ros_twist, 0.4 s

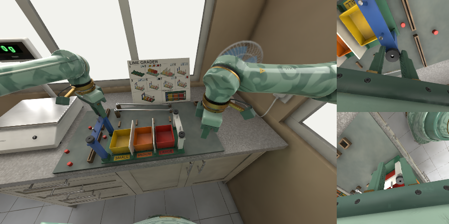R 377 -116 202, 0 -1 -100, -97 26 -1, 31. L 464 316 187, 0 -1 -100, 47 88 0, 31. Base. Camera 127 4 533, 72 3 -69, 4 -100 0

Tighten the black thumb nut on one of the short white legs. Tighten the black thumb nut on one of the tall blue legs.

right_twist: {linear: {x: 0.013, y: 0.063, z: -0.018}, angular: {x: 0.00, y: 0.00, z: 1.88}}
right_gripper: {position: 0.031}
left_twist: {linear: {x: 0.001, y: -0.002, z: 0.000}, angular: {x: 0.01, y: 0.02, z: 2.18}}
left_gripper: {position: 0.031}
cmd_vel: {linear: {x: 0.000, y: 0.000}, angular: {z: 0.000}}
